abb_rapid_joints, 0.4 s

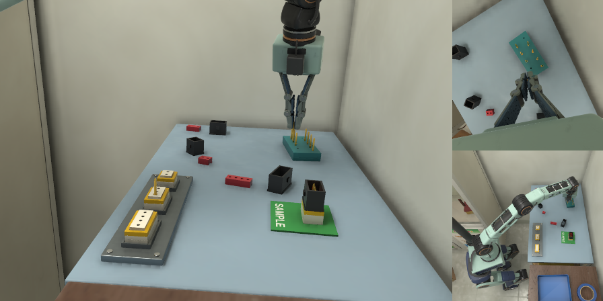R joints -9 54 4 50 9 63 -48, 726 191 96, 17 24 -95, 83 -56 1, 3. Torso joints 236. Base. Camera 306 -566 301, 31 90 -32, 95 -31 4
MoveAbsJ [-9.1,53.7,4.0,50.4,9.4,63.4,-48.1], vmax, fine, tool0;
g_MoveTo 2.6;
Set_torso [235.6];
Set_base [0.0,0.0,0.0];

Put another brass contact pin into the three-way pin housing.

MoveAbsJ [-2.2,35.0,7.2,82.8,11.3,52.3,-57.9], vmax, fine, tool0;
g_MoveTo 0.0;
Set_base [-0.2,-0.1,0.0];
